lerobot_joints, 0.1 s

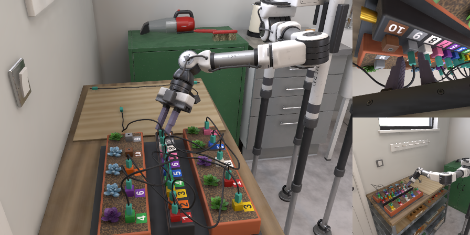R joints -75 95 98 111 129 68 103, 802 237 99, 56 35 -76, -52 86 1, 24. Torso joints 678. Base. Camera 1076 1047 609, -32 -81 -48, -93 37 -1
{"j1.pos": -74.8, "j2.pos": 94.9, "j3.pos": 98.0, "j4.pos": 110.7, "j5.pos": 128.7, "j6.pos": 68.2, "j7.pos": 102.5, "grip.pos": 22, "t1.pos": 678.0, "forward.pos": 0.0, "left.pos": 0.0, "turn_left.pos": 0.0}

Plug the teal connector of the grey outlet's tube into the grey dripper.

{"j1.pos": -75.3, "j2.pos": 96.2, "j3.pos": 96.9, "j4.pos": 112.4, "j5.pos": 126.7, "j6.pos": 69.9, "j7.pos": 102.0, "grip.pos": 22, "t1.pos": 678.1, "forward.pos": -0.1, "left.pos": -0.1, "turn_left.pos": 0.0}
